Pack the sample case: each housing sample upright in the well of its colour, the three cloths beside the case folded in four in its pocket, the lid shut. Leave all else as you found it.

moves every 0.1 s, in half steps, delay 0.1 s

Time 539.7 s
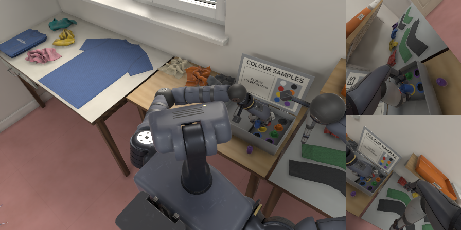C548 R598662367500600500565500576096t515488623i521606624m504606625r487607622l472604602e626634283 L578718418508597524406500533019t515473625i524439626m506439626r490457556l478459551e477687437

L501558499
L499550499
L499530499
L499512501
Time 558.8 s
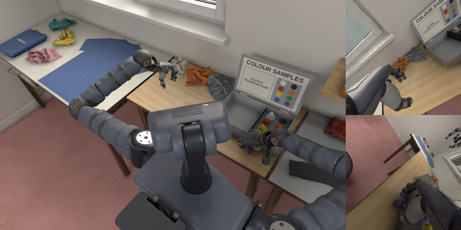C548 R567743403513597522414500551038t515520624i524573625m506574625r490540566l479539560e624671319 L479687468500600500435500424049t515485625i524421626m506421626r490460566l478461560e397660408

Ri500495500m500496500
Rt500504500i500495500m500496500
Rt500503500i500495500m500496500
Rt500503500i500495500m500496500
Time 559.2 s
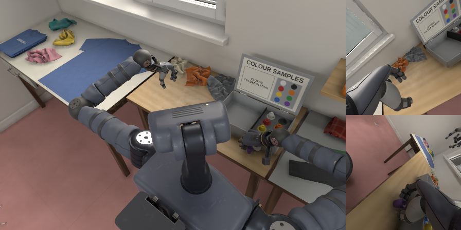C548 R567743403513597522414500551028t515525624i524567625m506569625r490540566l479539560e624671319 L479687468500600500435500424049t515485625i524421626m506421626r490460566l478461560e397660408

Rt500503500i500495500m500496500
Rt500503500i500495500m500496500
Rt500499500i500499500m500496500
Rm500496500
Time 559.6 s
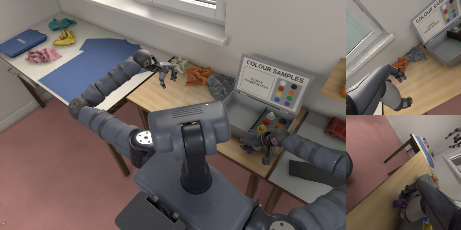C548 R567743403513597522414500551022t515526624i524563626m506563625r490540566l479539560e624671319 L479687468500600500435500424049t515485625i524421626m506421626r490460566l478461560e397660408

Rm500495500
Rt500503500i500498500m500500499
Rt500508499i500496499m500499499r500500499l500500499
Rt500511498i499495499m500499499r500500497l501500497
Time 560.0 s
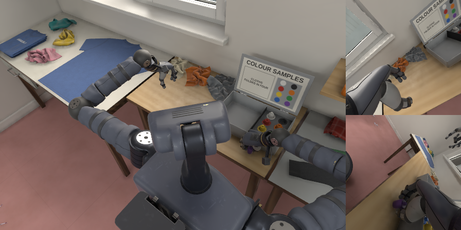C548 R567743403513597522414500551022t515525624i524562626m506562625r490540566l479539560e624671319 L479687468500600500435500424049t515485625i524421626m506421626r490460566l478461560e397660408

Rt501509498m500497499
Ri499494498m500495498r500500497
Rr500500497l501500497
Rr500500497
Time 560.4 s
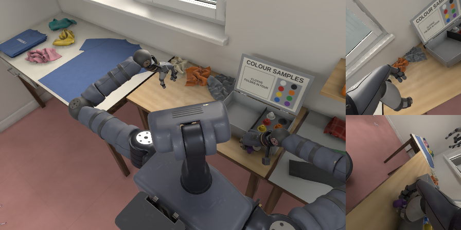C548 R567743403513597522414500551020t515527624i524562626m507562625r490540563l479539557e624671319 L479687468500600500435500424049t515485625i524421626m506421626r490460566l478461560e397660408

Rt501509498i499495499m499497499r500500497
Rr500500497l500500498
R500492500
R500480500
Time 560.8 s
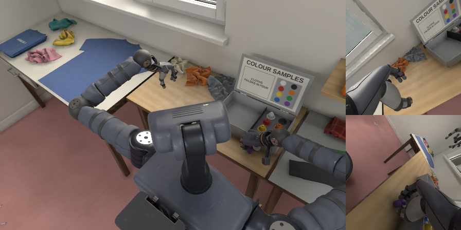C548 R567743403513597522414500551020t515527624i524562626m506562625r490540559l479539554e624671319 L479687468500600500435500424049t515485625i524421626m506421626r490460566l478461560e397660408

R500460500r500501498l500501499
R499442499
R500420500
R501406499r499501499l500501499e503448491
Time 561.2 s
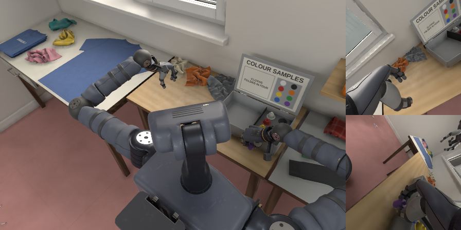C548 R567733403513597522414500551020t515527624i524562626m506562625r491540558l479540553e625667319 L479687468500600500435500424049t515485625i524421626m506421626r490460566l478461560e397660408

R503416500500504500500e500448494
R506438503500510500500
R524462507500518500500r500502499l500501499
R547478512500528500500
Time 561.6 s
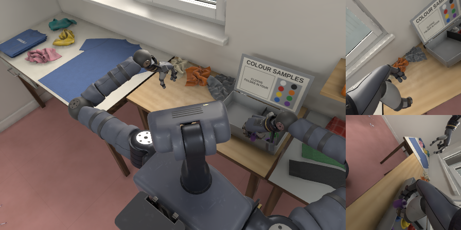C548 R568717403514597522416500555020t515527624i524562626m506562625r490541557l478541552e626658317 L479687467500600500435500424049t515485625i524421626m506421626r490460566l478461560e397660408

R561492515500532500500
R562496516500532500500
R562500516500532500500
R561504515500532500500e503490489
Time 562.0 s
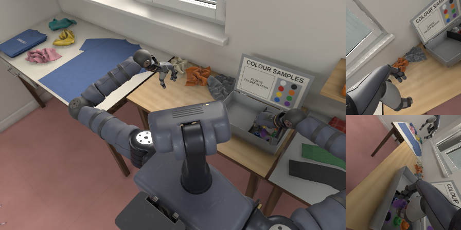C548 R580715407518597518431500572020t515527624i524562626m506562625r490543556l478542551e627655313 L479687467500600500435500424049t515485625i524421626m506421626r490460566l478461560e397660408

R548514511500530500500
R530524507499524499500
R513546504499514499500
R503562500
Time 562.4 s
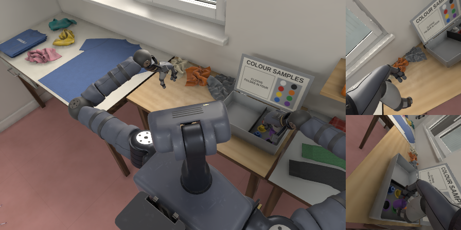C548 R589719408522597513447500585020t515527624i524562626m506562625r490543556l478542551e627655312 L479687467500600500435500424049t515485625i524421626m506421626r490460566l478461560e397660408

R500554500
R501534499
R499514499
R499504499
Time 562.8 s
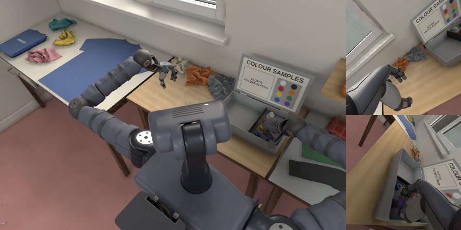C548 R590729408522597513447501585020t515527624i524562626m506562625r490543556l478542551e627660314 L479687468500600500435500424049t515485625i524421626m506421626r490460566l478461560e397660408

hold
R500500500
hold
R500502500
R497502500500498500500
R497504500500496500500
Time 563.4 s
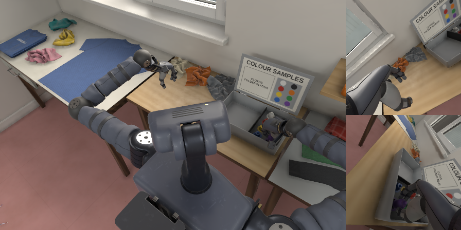C548 R589729409522597513447500585020t515527624i524562626m506562625r490543556l478542551e627661314 L479687468500600500435500424049t515485625i524421626m506421626r490460566l478461560e397660408

R497506500500496500500
R500506500500496500500
R500504500
R500504500
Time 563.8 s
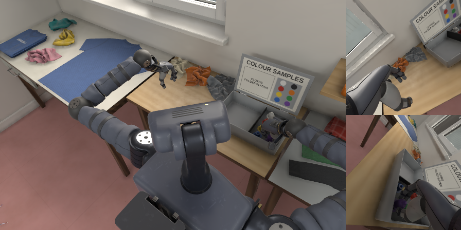C548 R589730409522597514445500583020t515527624i524562626m506562625r490543556l478542551e627661314 L479687468500600500435500424049t515485625i524421626m506421626r490460566l478461560e397660408

R500504500
R500506500
R500506500
R500506500
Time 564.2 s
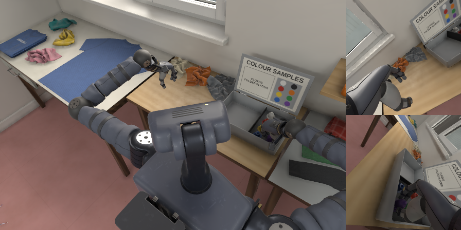C548 R589732409522597514445500583020t515527624i524562626m506562625r490543556l478542551e627662314 L479687468500600500435500424049t515485625i524421626m506421626r490460566l478461560e397660408

R500506500e500494500
R500506500
R500504500
R499506499
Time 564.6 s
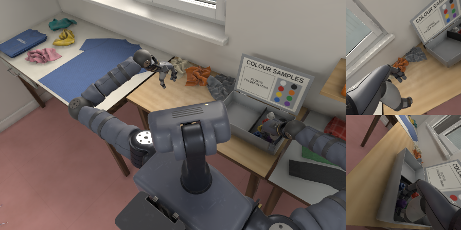C548 R589733409522597514445500583020t515527624i524562626m506562625r490543556l478542551e627662315 L479687468500600500435500424049t515485625i524421626m506421626r490460566l478461560e397660408

Rt500508498i499494498m501497500
R500502500
hold
R500500500
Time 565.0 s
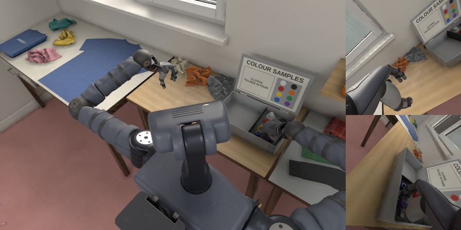C548 R589733409522597514445500583020t514526624i524561626m507562626r490543556l478542551e627662315 L479687468500600500435500424049t515485625i524421626m506421626r490460566l478461560e397660408

hold
Rt501507499i499496499m500498499
Rt500503500i500498500m500499500
Rt500499500i500501500m500501500
Rt500498500i500502500m500502500
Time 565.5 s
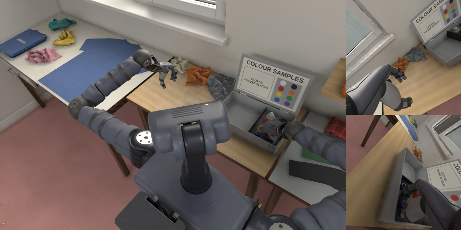C548 R589733409522597514445500583021t514526625i524561626m507562626r490543556l478542551e627662315 L479687468500600500435500424049t515485625i524421626m506421626r490460566l478461560e397660408

Rt500497500i500503500m500503500
Rt500496500i500504500m500504500
Ri500507500m500507500r500498504l500500502
Rt501500500r500499504l500499503
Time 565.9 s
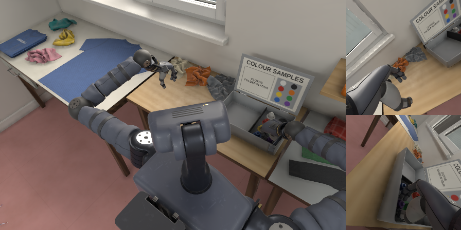C548 R589733409522597514445500583028t514522624i524565626m507566626r490543556l478542551e627662315 L479687468500600500435500424049t515485625i524421626m506421626r490460566l478461560e397660408

Rt501502500r500497504l501497504
Rm499501500r500499505l501498505
Rr500499505l500500503
R500494500l500500503
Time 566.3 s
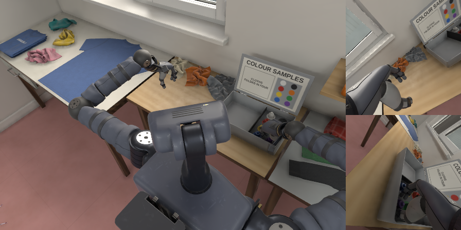C548 R589733409522597514445500583032t515523624i524570626m506571626r490540562l479539556e627662315 L479687468500600500435500424049t515485625i524421626m506421626r490460566l478461560e397660408

R500484500r500500502
R500470500r500500502l501499502
R501462499
R500472497
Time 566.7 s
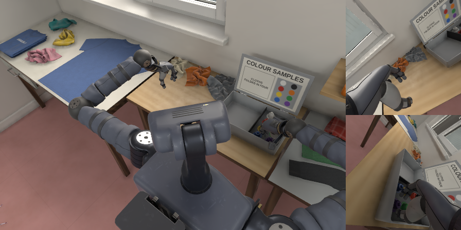C548 R589729409522597514445500583032t515524624i524570626m506571626r490540566l479539559e627661314 L479687468500600500435500424049t515485625i524421626m506421626r490460566l478461560e397660408

R499488499
hold
hold
R500488500 L504500496
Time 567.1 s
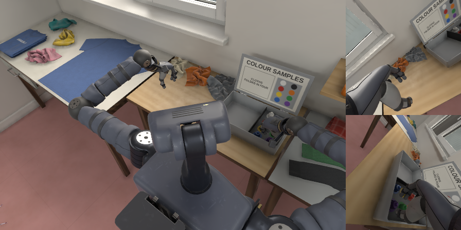C548 R589727409522597514445500583032t515524624i524570626m506571626r490540566l479539559e627659314 L479687468500600500435500424049t515485625i524421626m506421626r490460566l478461560e397660408

R500474500t500499500i500501500m500501500 L510500490
R500452500 L520498480500502500500
R501438499500502500500t500498500i500502499m500502499 L528498471
R503436494500510503500e498460487 L538498464500504500500
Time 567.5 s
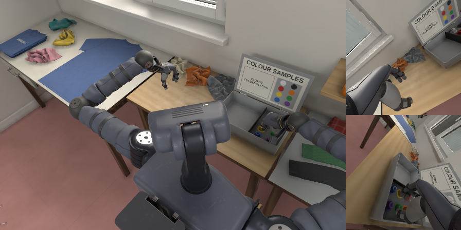C548 R589719409522597514445500583033t515523624i524571626m506571626r490540566l479539559e627656313 L482687465501600500434500425049t515485625i524421626m506421626r490460566l478461560e398660409

R503442489499520507500t500498500i500502500m500502500e500462483 L542498460500504500500
R503450477497526509500 L542496457500504500500
R504456465497530509500t500498500i500502500m500502500 L542496457499504501500
R507460453497530509500 L543498456500504500500
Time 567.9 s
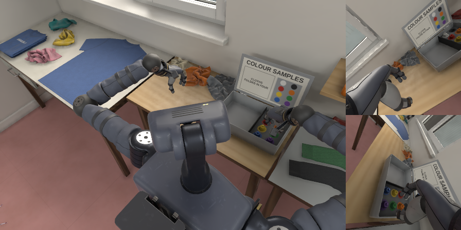C548 R589708405519598510458499591037t515521624i524573626m506573626r490540566l479539559e627649309 L491687456500600500432500426049t515485625i524421626m506421626r490460566l478461560e400661412

R508464446497530509500t500497500i500502500m500502500 L545498457500504500500
R508468441497530509500 L543498459500506500500
R508470438497530509500t501497500i500502500m500502500 L543498459
R508472438497530509500 L542496457500504500500
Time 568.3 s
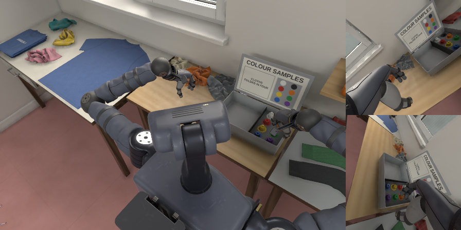C548 R591700393514599505479498598042t514519624i524575625m506575625r490540566l479539559e628645299 L500687447500600500430500429049t515485625i524421626m506421626r490460566l478461560e406663418

R511474441497530509500i500502500m500502500 L542496457500504500500
R511476446497530509500t500499500e497484452 L543498459500504500500
R509474450497530506500t500499500 L543498459500506500500
R511474455497530506500i500501500 L542498457
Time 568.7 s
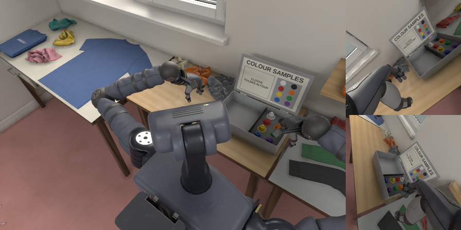C548 R593695381509600501502499600045t515517624i524577625m506577625r490540566l479539559e629643287 L509686438500600500428500431049t515485625i524421626m506421626r490460566l478461560e414666425

R510476456500530506500t500499500i500501500m500501500 L542498457500504500500
R510478456500532506500t500499500 L545498457499504501500e554500533
R512478456500532506500t500498500i500501500m500501500 L543498459499504501500e557500531
R512478459501530504500 L543496459500504500500e561502529
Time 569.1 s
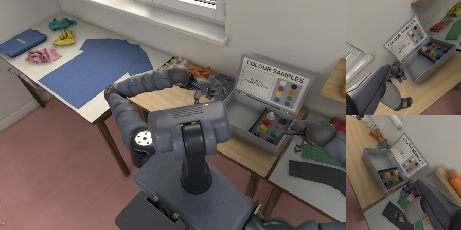C548 R595690371505600500525499597047t515516624i524578625m506578625r490540566l479539559e628641278 L518685429500600500426500433049t515485625i524421626m506421626r490460566l478461560e426667432

R510482459501530504500i500501500m500501500 L542498457500506500500e561504526
R511484463501528504500 L538498461e557498522
R511486469500524503500 L532498467500504500500
R507492479500516503500 L522498477
